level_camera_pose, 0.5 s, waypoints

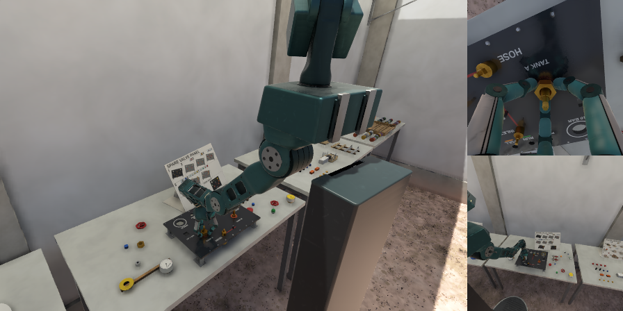R -106 816 912, 0 100 0, -100 0 9, 30, tips 0 -24 152, 21 12 153, -20 12 152. Base. Camera 899, 2 42 91, 100 -4 0
R473704478500600500400500509030t500500500i500500500m500500500 B500500500

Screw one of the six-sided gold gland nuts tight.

R473704478500600500449500414037t500497500i503502500m497502500
